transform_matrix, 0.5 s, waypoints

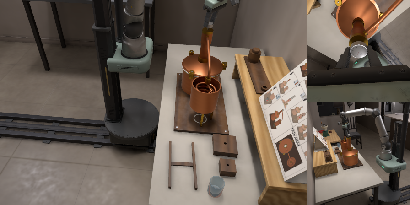R 433 -202 1092, -13 12 -98, -64 -77 0, 39. Base. Camera 282 -1342 1596, -7 74 -67, 100 10 1
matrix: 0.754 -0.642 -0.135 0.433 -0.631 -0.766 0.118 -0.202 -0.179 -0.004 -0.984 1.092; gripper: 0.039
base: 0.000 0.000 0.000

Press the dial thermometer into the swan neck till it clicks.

matrix: 0.755 -0.642 -0.134 0.433 -0.631 -0.766 0.118 -0.202 -0.179 -0.005 -0.984 1.078; gripper: 0.029
